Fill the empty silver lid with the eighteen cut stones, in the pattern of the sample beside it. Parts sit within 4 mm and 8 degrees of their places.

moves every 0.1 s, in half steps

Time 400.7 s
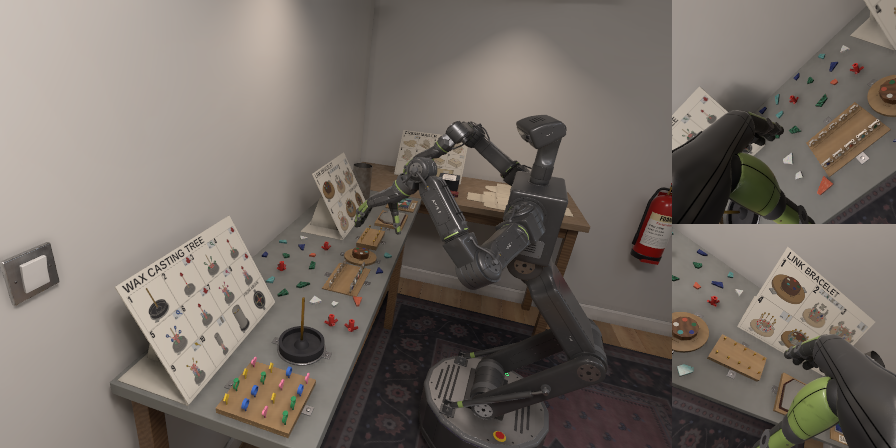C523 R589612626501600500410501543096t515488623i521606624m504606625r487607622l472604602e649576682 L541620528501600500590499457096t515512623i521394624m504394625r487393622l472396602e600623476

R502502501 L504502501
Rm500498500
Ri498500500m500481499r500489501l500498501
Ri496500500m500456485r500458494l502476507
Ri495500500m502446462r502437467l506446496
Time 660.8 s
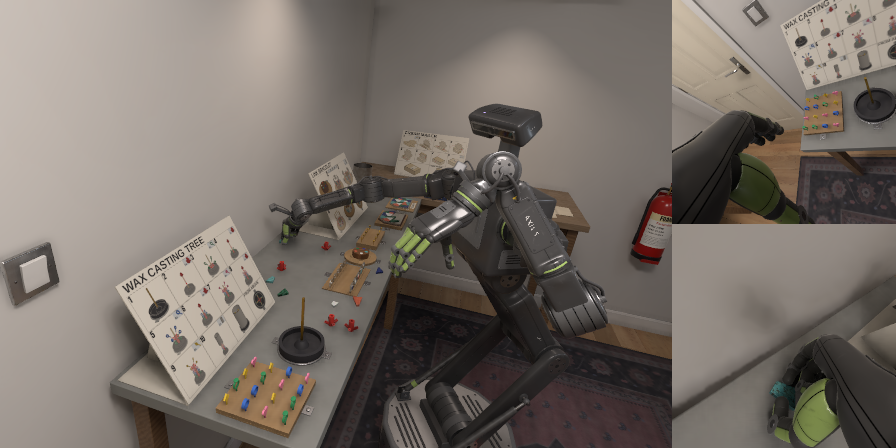C523 R459684619476597496484500599007t517530606i518561608m506544573r490540565l479539559e545625626 L549594424500600500598500520096t515512623i521394624m504394625r487393622l472396602e618604407

Rt501504499i501497499m500500497r500500497
Rm500500497r500500497l501500497
Rm500500497r500500497
Rt500503499i500495498m500500497
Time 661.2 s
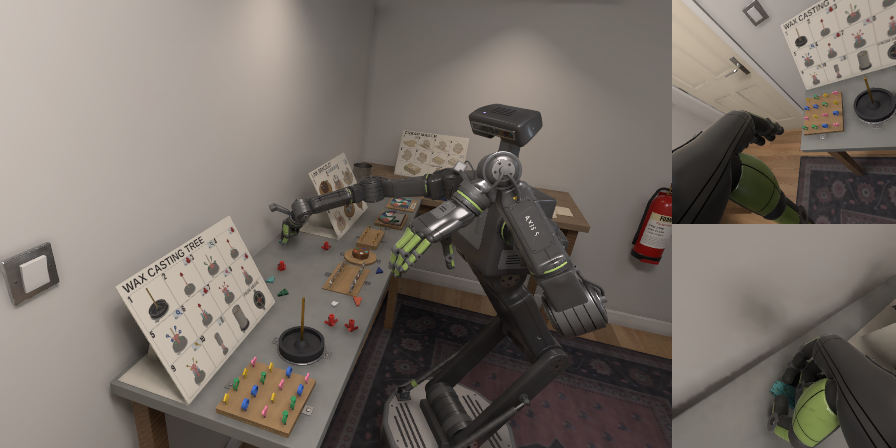C523 R460684619476597496484500599006t518531606i518561608m506544569r491540561l479539555e545625626 L549594424500600500598500520096t515512623i521394624m504394625r487393622l472396602e618604407

R502488501500496500500t500506497i501492496m500500497r500501498l500501498
R502470501500492500500m500500497r500501498
R507456502500476500500m500500497r499501498l500501498
R515450502500458500500m500500497r499501498l500501498
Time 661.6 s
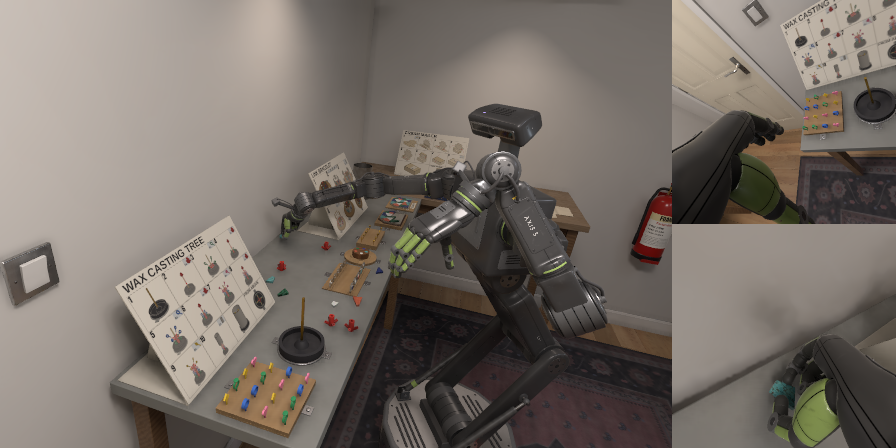C523 R460677618477597493471499596006t518531607i518561608m506544565r490541559l479540553e547623630 L549594424500600500598500520096t515512623i521394624m504394625r487393622l472396602e618604407

R529448498500446500500m500501498r500501498
R542452494500440500500t500505497r500501498
R554462491500438500500i501493497m500501499l500501499e563466580
R561476489500436500500r499501499
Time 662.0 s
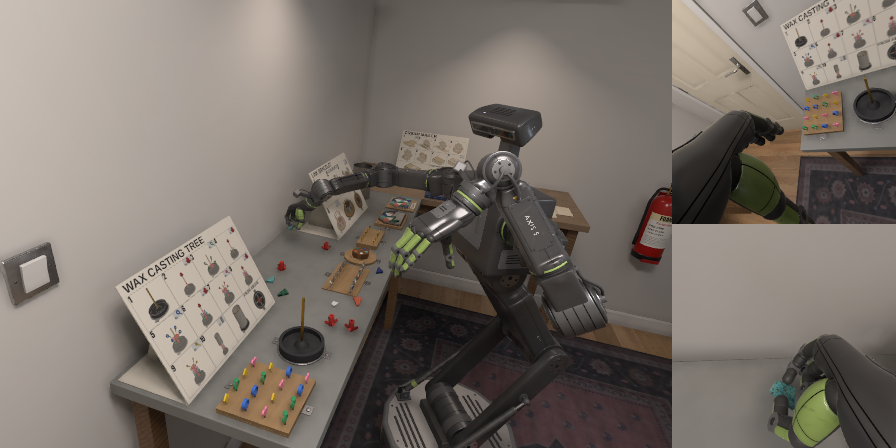C523 R470667616482597484432499573007t518531607i518561608m506545563r490542557l478542551e558617647 L549594424500600500598500520096t515512623i521394624m504394625r487393622l472396602e618604407

R567488487500436500500
R568496484500434500500r500501499
R567500481498434501500t500504498i501494497
R567502479498436501500
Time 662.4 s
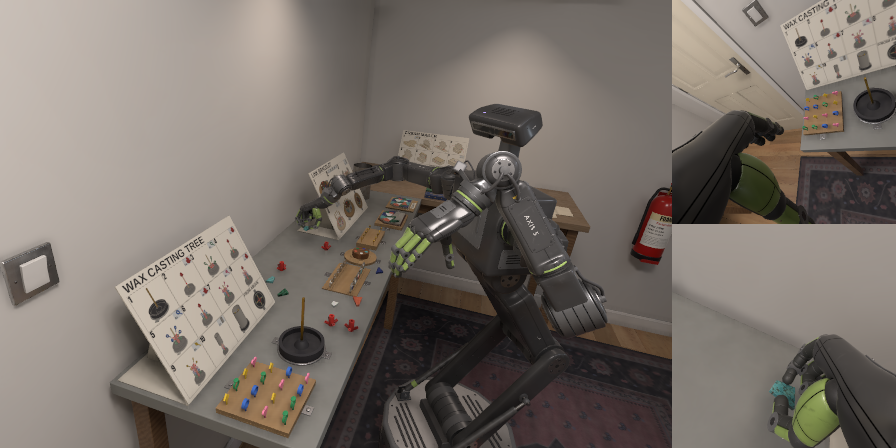C523 R485666612492597477405499531007t518531607i518561608m506545563r490543556l478542551e573612660 L549594424500600500598500520096t515512623i521394624m504394625r487393622l472396602e618604407

R563502473499436498500
R561502466499436498500
R557504459500436500500
R553504453500434500500
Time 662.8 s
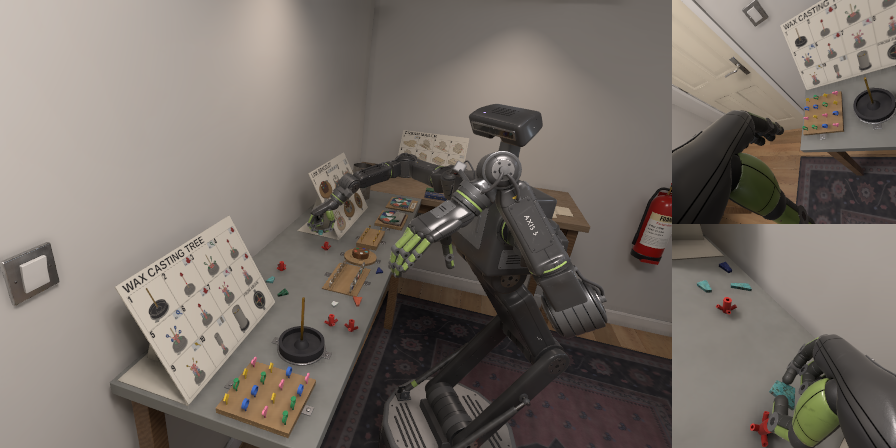C523 R499666604504597477401500483007t518531607i518561608m506545563r490543556l478542551e582610665 L549594424500600500598500520096t515512623i521394624m504394625r487393622l472396602e618604407

R547504447500434500500
R542502442498436499500
R537502439498436499500
R534502438500436500500
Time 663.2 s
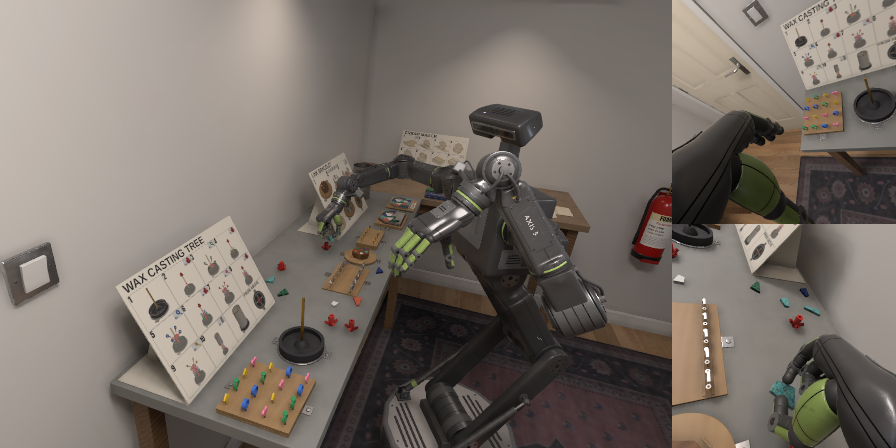C523 R508666592515597481421500438007t518531607i518561608m506545563r490543556l478542551e579611664 L549594424500600500598500520096t515512623i521394624m504394625r487393622l472396602e618604407

R533502434500436500500e455508475
R531502435500436500500
R528502438500440500500
R526502447500448500500
